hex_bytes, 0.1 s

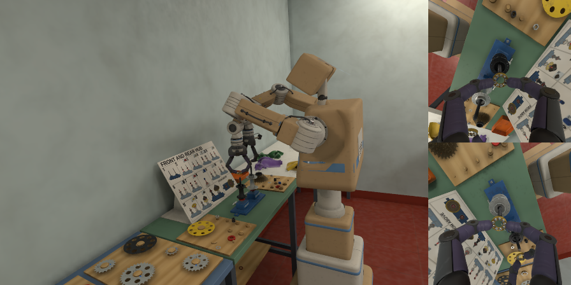R 153 410 1363, 0 100 0, 47 0 -88, 21, tips 0 -20 130, 0 18 130. L 81 429 1254, 0 100 0, -100 0 4, 20, tips 0 20 130, 0 -17 131. Base. Camera 1426, -2 20 98, 99 11 0

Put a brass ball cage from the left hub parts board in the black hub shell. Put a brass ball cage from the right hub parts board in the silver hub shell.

7FA80485B800800800F218008008008008008007FF7FD862800800800F47800800800800800800800800800
